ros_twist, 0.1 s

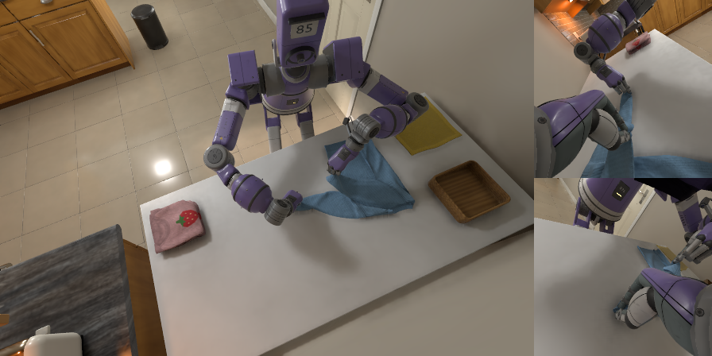R 487 -91 814, 0 1 -100, -76 65 1, 0, tips 16 40 123, 17 55 124, 7 45 63, -10 44 56. L 402 103 903, 1 0 -100, -54 84 -1, 0, tips 15 -41 123, 17 -55 124, 7 -45 63, -10 -43 56. Base. Camera 888 -149 1833, -47 -2 -88, 13 99 -9

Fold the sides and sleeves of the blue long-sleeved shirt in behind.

right_twist: {linear: {x: 0.000, y: 0.000, z: 0.000}, angular: {x: 0.00, y: 0.00, z: 0.00}}
right_gripper: {position: 0.000}
right_thumb: {thumb_x: 0.000, thumb_y: 0.000, thumb_z: 0.000}
right_index: {index_x: 0.000, index_y: 0.000, index_z: 0.000}
right_middle: {middle_x: 0.000, middle_y: 0.000, middle_z: 0.000}
right_ring: {ring_x: 0.000, ring_y: 0.000, ring_z: 0.000}
left_twist: {linear: {x: -0.048, y: 0.053, z: 0.046}, angular: {x: -0.08, y: -0.03, z: 0.31}}
left_gripper: {position: 0.000}
left_thumb: {thumb_x: 0.000, thumb_y: 0.000, thumb_z: 0.000}
left_index: {index_x: 0.000, index_y: 0.000, index_z: 0.000}
left_middle: {middle_x: 0.000, middle_y: 0.000, middle_z: 0.000}
left_ring: {ring_x: 0.000, ring_y: 0.000, ring_z: 0.000}
cmd_vel: {linear: {x: 0.000, y: 0.000}, angular: {z: 0.00}}
